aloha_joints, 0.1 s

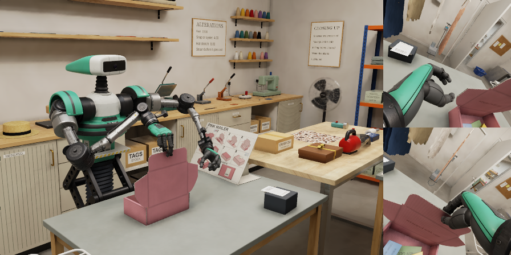R joints 58 14 -49 109 11 -102 52, 529 -7 291, 24 -1 -97, 97 -2 24, 1, tips 15 37 125, 25 52 126, 6 53 126, -10 41 66, -21 39 59. L joints 90 75 -118 102 52 14 104, 534 230 180, 23 -90 -38, -97 -25 1, 29, tips 15 -25 125, 24 -68 125, 7 -69 125, -10 -40 66, -21 -39 60. Torso joints 306. Base. Camera 1655 -1031 726, -68 70 -21, 72 70 1
[1.579, 1.315, -2.058, 1.785, 0.901, 0.246, 1.810, 0.30, 0.015, -0.025, 0.125, 0.024, -0.068, 0.125, 0.007, -0.069, 0.125, -0.010, -0.040, 0.066, -0.021, -0.039, 0.060, 1.012, 0.250, -0.857, 1.909, 0.200, -1.772, 0.914, 0.01, 0.015, 0.037, 0.125, 0.025, 0.052, 0.126, 0.006, 0.053, 0.126, -0.010, 0.041, 0.066, -0.021, 0.039, 0.059, 0.306, 0.000, 0.000, 0.000]

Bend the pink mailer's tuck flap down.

[1.582, 1.316, -2.058, 1.787, 0.900, 0.244, 1.811, 0.30, 0.015, -0.025, 0.125, 0.024, -0.068, 0.125, 0.007, -0.068, 0.125, -0.010, -0.040, 0.066, -0.021, -0.039, 0.060, 0.948, 0.327, -0.954, 2.067, 0.027, -1.722, 1.000, 0.00, 0.016, 0.045, 0.122, 0.023, 0.045, 0.124, 0.006, 0.050, 0.123, -0.010, 0.041, 0.065, -0.021, 0.039, 0.058, 0.306, 0.000, 0.000, 0.000]
